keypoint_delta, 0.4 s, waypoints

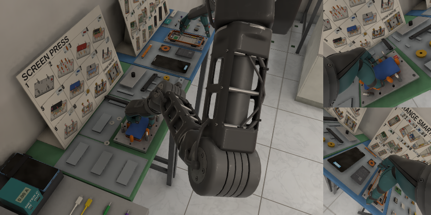R 160 710 1111, 0 100 0, -98 0 21, 96, tips 15 -12 123, 21 106 124, 4 106 125, -13 107 122. L -60 768 643, 0 100 4, 92 2 -39, 36, tips 15 -11 124, 15 -81 126, 7 -44 67, -10 -42 60. Base. Camera 801, 1 73 68, 100 -2 0

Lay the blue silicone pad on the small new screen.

Rt500500500i500500500r500500500 L500500500505500498494500502t500505500i500496500m500499498r500499498 B500500500
